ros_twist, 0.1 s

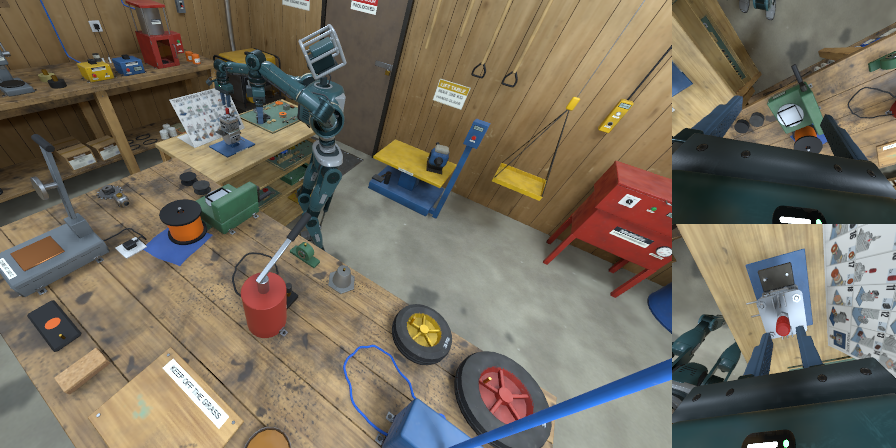R 560 -254 1147, 0 0 -100, 65 -76 0, 34. L 390 357 1351, 0 0 -100, 0 100 0, 110. Base. Camera 433 1571 1887, -26 -67 -69, -96 25 12

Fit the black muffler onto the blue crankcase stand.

right_twist: {linear: {x: -0.038, y: -0.124, z: -0.027}, angular: {x: 0.00, y: -0.02, z: -0.25}}
right_gripper: {position: 0.034}
left_twist: {linear: {x: 0.000, y: 0.000, z: 0.000}, angular: {x: 0.00, y: 0.00, z: 0.00}}
left_gripper: {position: 0.110}
cmd_vel: {linear: {x: 0.000, y: 0.000}, angular: {z: 0.00}}
